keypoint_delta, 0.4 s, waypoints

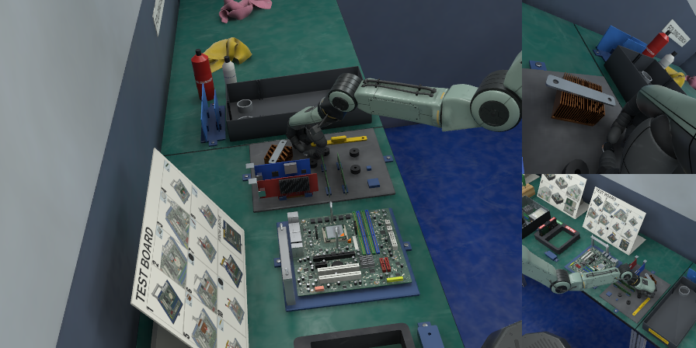R -3 992 1362, -3 100 4, -68 -5 73, 4, tips 22 39 129, 24 72 131, 8 53 90, -14 49 80. Base. Camera 991, -8 61 79, 99 12 0

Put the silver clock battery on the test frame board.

R501496499497499503503499497t501501498i501497498m500500496r500500496 B500500500
